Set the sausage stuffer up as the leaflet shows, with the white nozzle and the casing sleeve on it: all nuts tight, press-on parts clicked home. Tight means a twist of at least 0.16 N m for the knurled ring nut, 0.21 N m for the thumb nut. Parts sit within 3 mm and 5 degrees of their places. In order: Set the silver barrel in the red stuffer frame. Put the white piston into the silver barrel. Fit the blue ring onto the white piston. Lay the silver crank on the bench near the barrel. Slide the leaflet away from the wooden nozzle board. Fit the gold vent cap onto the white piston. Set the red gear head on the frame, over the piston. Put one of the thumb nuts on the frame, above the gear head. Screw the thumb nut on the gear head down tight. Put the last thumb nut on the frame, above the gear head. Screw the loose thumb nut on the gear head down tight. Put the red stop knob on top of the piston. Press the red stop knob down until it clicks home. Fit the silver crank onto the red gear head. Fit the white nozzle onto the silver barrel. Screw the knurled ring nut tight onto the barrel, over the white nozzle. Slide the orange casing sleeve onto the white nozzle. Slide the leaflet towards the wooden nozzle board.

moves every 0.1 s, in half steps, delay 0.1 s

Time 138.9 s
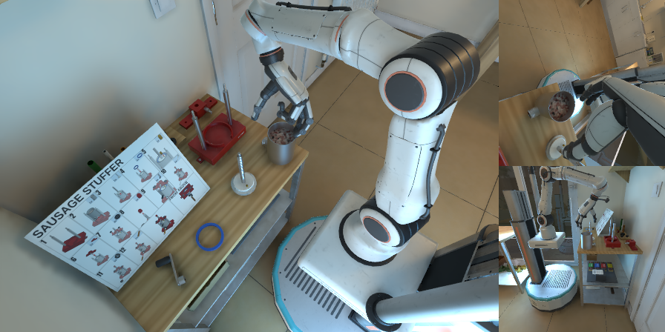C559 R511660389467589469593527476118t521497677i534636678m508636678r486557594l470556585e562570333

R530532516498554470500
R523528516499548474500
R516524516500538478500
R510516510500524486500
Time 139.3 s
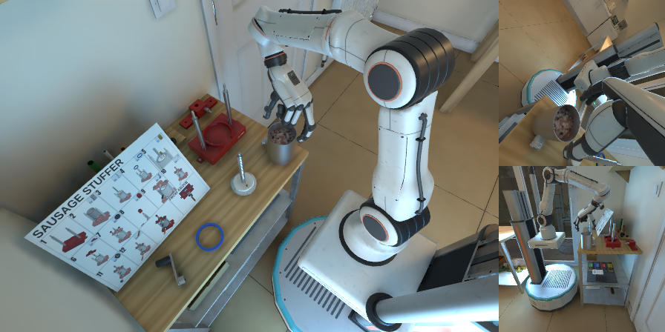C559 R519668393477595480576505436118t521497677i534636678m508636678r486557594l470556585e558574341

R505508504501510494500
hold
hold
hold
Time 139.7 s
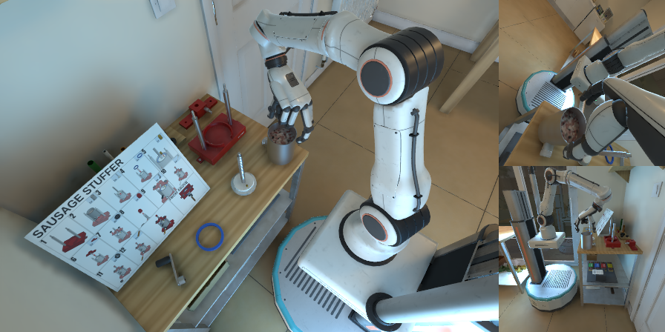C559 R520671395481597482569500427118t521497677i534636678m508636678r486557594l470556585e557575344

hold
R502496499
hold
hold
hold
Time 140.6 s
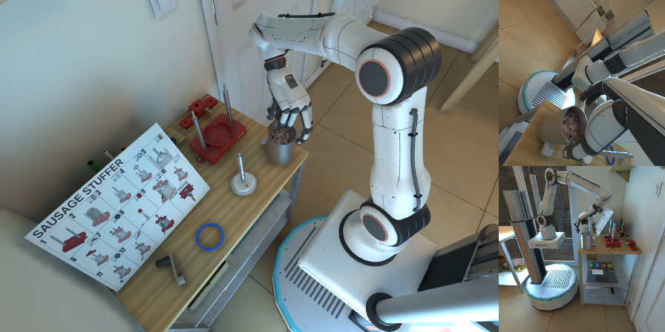C559 R519673395482597482570500429118t521497677i534636678m508636678r486557594l470556585e556576345

R491542501
R494534495
R498524494
R499518496
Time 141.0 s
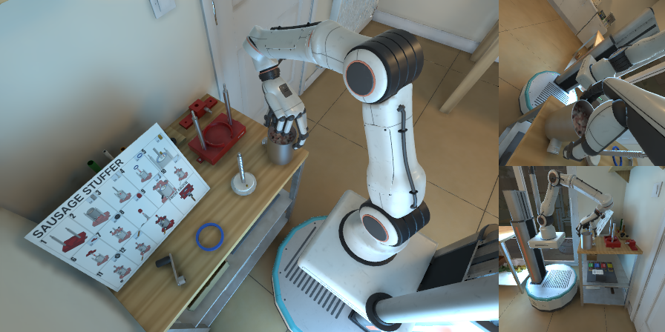C559 R517682396484597481572498431118t521497677i534636678m508636678r486557594l470556585e553579349

R499508498
hold
hold
hold
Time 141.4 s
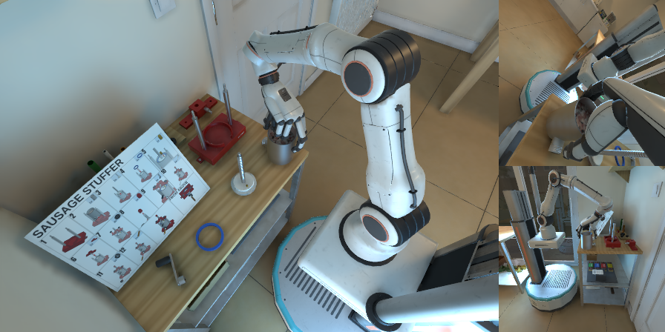C559 R517685395484597481572499431118t521497677i534636678m508636678r486557594l470556585e552579349

Rt500504500i500496500m500495500
hold
Rt500504500i500496500m500495500
Rt500504500i500496500m501495500
Rt500504500i500496500m501500500
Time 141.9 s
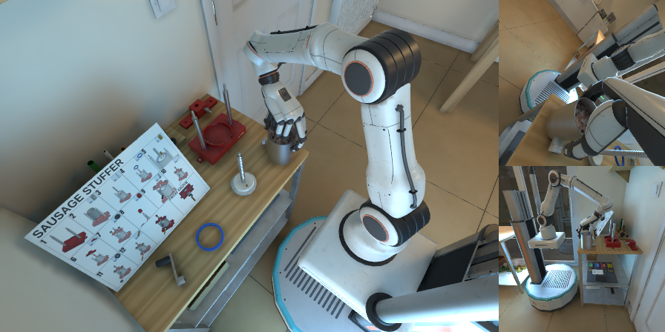C559 R517685395484597481572499430109t522501677i534632678m508632678r486557594l470556585e552579349

Rt500504500i500496500
Rt500504500i500501500
Rt500504500
Rt500504500
Rt500504500
Rt500503500i500501500
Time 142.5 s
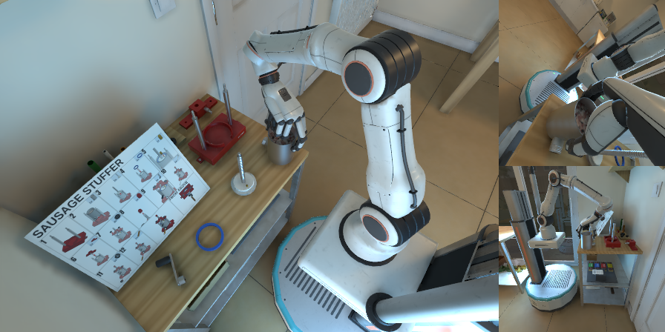C559 R517685395484597481572499430100t522510677i534630678m509632678r486557594l470556585e552579349

Rt500503500
Rt500503500
Rt500503500
Rt500503500i500501500
hold
Rt500503500
Rt500507500i500496500m500495500r500500499l501500499
Rt501528497i499485501m499484499r500501496l501500497
Rt503548490i498475500m499474497r500500496l501500496
Rt504554487i498473500m499471496r500500496l501501496
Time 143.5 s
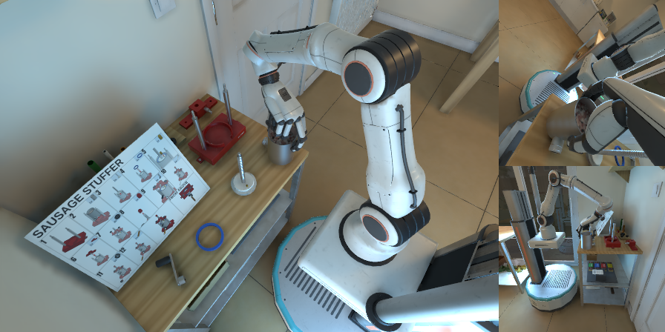C559 R517685395484597481572499430093t522516677i534629678m509631678r486557592l470556584e552579349

Rt504555485i498471498m500469495r500500496l501501496
R502494499r500501496
R502484499r500501496l500501497
R502470499m499468495r500501496l500501497
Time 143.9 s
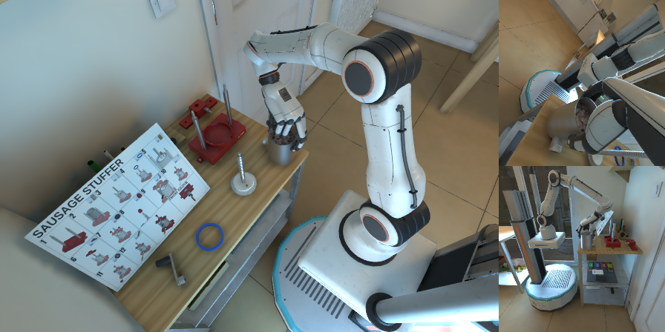C559 R517685395484597482572499430090t522518677i534629678m509631678r486557587l470557579e552579349

R502452499
R502454499r500501496l500501497
R503464501
Rt501555485m500470495r499501497l500501497
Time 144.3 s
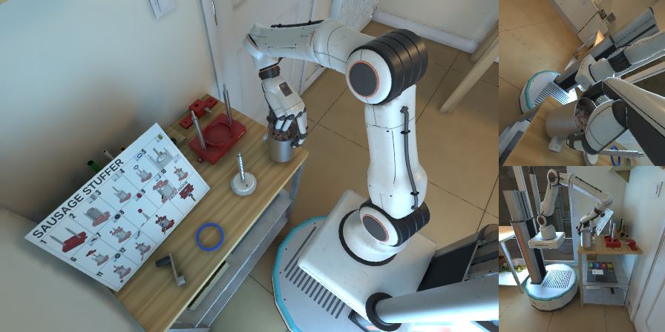C559 R517679395483597482572499430090t524517677i534628678m509630678r486558583l469558575e554577347

hold
Rr499502499
R513492494501494502500
R531488486502486503500
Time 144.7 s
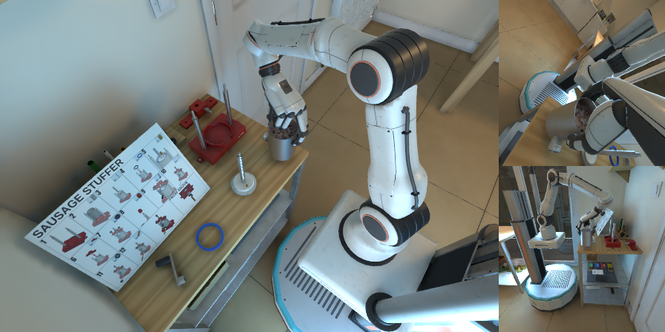C559 R517677395484597482572499430090t523517677i534628678m509630678r485559580l469559572e554577347

R556486476505476507500
R576484469507462510500
R576488472508450512500t503556484r500501499
R560492481509442513500
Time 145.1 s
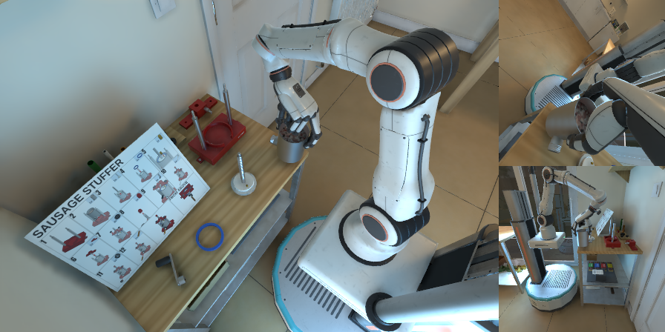C559 R527677391481597483583506445090t523517677i534628678m509630678r485560580l469559572e561572337

R532494497508440512500
R508490512508440509500
R488486525509440506500
R472484534509438506500
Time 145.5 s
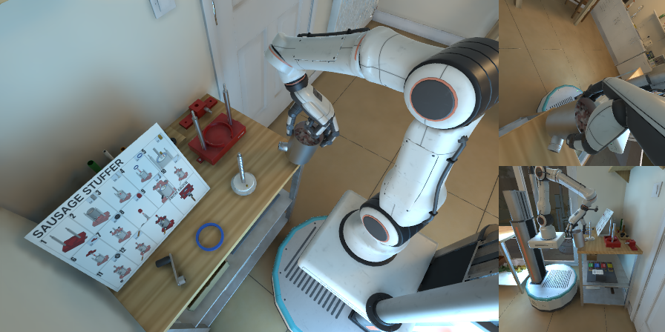C559 R535677389480596480597518485090t524518677i534629678m509630678r486561579l469559572e569567324

R458482534509438506500
R448478534509438506500
R442474528509440506500
R442474521509440506500
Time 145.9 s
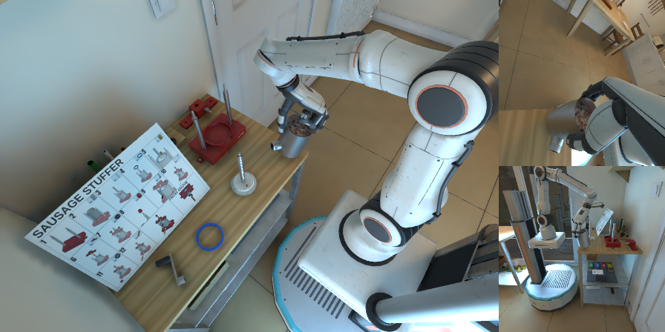C559 R527675396486596478592521532090t524518677i534629678m509630678r486561579l469559572e569567322

R439472511511440505500
R439472503511440505500
R436470496511438505500
R436470486509440503500
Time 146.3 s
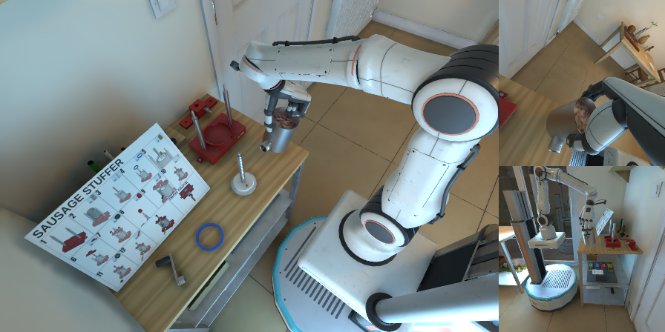C559 R514672399494598479568519571090t524518677i534629678m509630678r486561579l469559572e569567319

R435468477509440503500
R438468470509440503500
R437468466511438505500
R436470464509440503500
